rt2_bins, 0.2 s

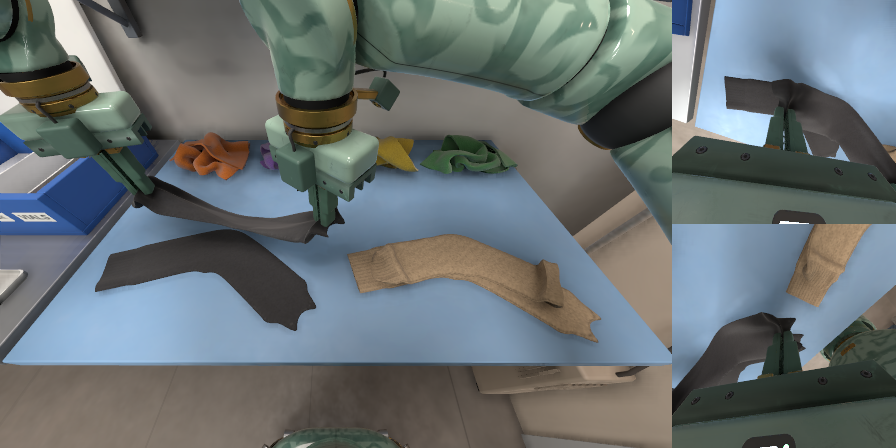R 447 16 942, 0 0 -100, -63 -78 0, 2. L 506 300 942, 0 -2 -100, 24 -97 2, 4. Base. Head 0 50. Camera 240 0 1168, 64 0 -77, 0 -100 0

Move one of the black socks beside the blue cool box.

0 127 157 128 129 129 131 253 126 158 128 129 128 129 252 128 128 128 128 128
